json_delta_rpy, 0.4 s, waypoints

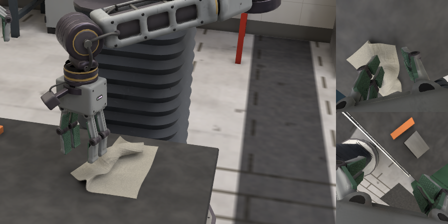R 486 -268 188, 0 0 -100, 47 -88 0, 112. L 652 27 58, 1 3 -100, -32 -95 -3, 52. Camera 1568 322 650, -87 -12 -47, -17 98 6

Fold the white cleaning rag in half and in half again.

{"right": {"position": {"x": 0.6, "y": -0.3, "z": -0.4}}, "left": {"position": {"x": -1.0, "y": 2.1, "z": 0.8}, "rotation": {"roll": -0.4, "pitch": 0.1, "yaw": -3.7}}}
